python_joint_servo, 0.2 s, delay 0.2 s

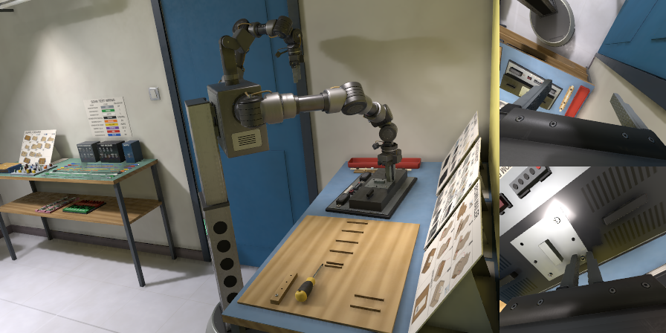R joints 91 8 -132 57 -54 22 -150, 646 -200 72, 0 0 -100, 90 44 0, 15. L joints 156 32 -129 110 -77 50 128, 430 289 509, 0 0 -100, 44 90 0, 110. Torso joints 814. Base. Camera -219 -1737 738, 16 94 -30, 97 -21 -15
right.servo_j([1.593, 0.143, -2.300, 0.993, -0.943, 0.384, -2.623])
right.gripper.move(0.015)
left.servo_j([2.722, 0.558, -2.247, 1.912, -1.345, 0.880, 2.235])
left.gripper.move(0.110)
torso.move(0.814)
base.move(0.000, 0.000, 0.000)

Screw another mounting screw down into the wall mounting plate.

right.servo_j([1.621, 0.123, -2.394, 1.015, -0.862, 0.440, -2.902])
right.gripper.move(0.000)
left.servo_j([2.723, 0.559, -2.247, 1.914, -1.345, 0.880, 2.236])
